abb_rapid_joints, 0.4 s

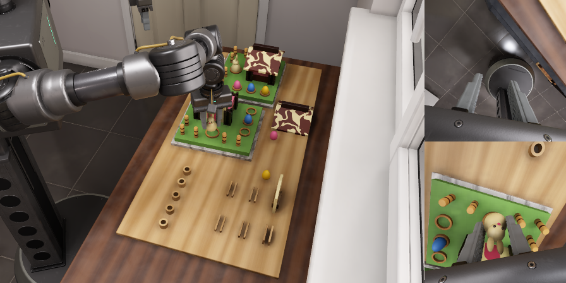R joints 106 16 -117 95 -67 14 76, 544 -146 110, 0 0 -100, -100 -3 0, 33. L joints 128 44 -119 132 -71 19 -2, 409 291 210, 0 0 -100, 7 -100 0, 40. Torso joints 747. Camera 339 -1046 1006, 16 67 -73, 97 -22 0
T_ROB_R: MoveAbsJ [106.4,16.3,-116.5,94.8,-67.2,14.0,75.9], vmax, fine, tool0;
T_ROB_R: g_MoveTo 33.0;
T_ROB_L: MoveAbsJ [128.0,43.6,-118.5,131.8,-71.5,19.3,-1.7], vmax, fine, tool0;
T_ROB_L: g_MoveTo 40.0;
Set_torso [747.1];

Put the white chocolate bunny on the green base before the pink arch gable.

T_ROB_R: MoveAbsJ [101.8,12.3,-116.9,89.4,-65.7,11.7,75.2], vmax, fine, tool0;
T_ROB_R: g_MoveTo 31.4;
T_ROB_L: MoveAbsJ [128.0,43.7,-118.6,131.9,-71.5,19.3,-1.8], vmax, fine, tool0;
